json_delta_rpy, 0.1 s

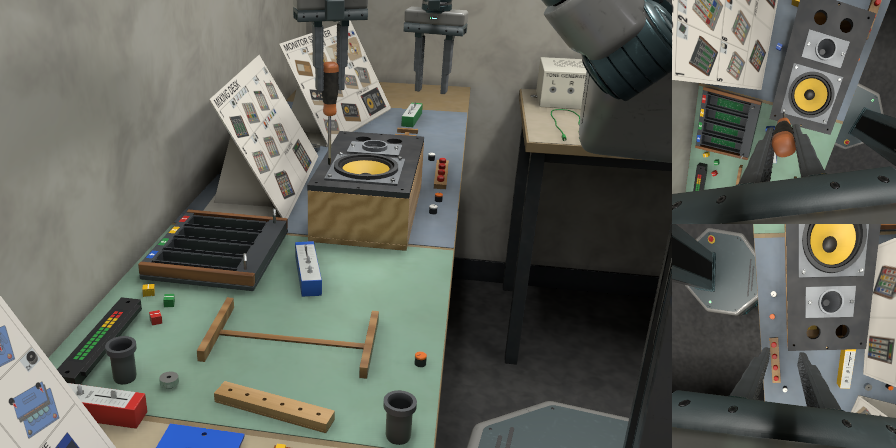R 464 -251 1031, 0 0 -100, 100 0 0, 46. L 588 57 1098, 0 0 -100, -83 -55 0, 29. Base. Camera 97 1354 1451, 31 -85 -42, -94 -35 1

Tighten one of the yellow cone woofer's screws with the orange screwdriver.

{"left": {"position": {"x": 0.0, "y": 0.4, "z": -4.1}, "grip": 0.00}}
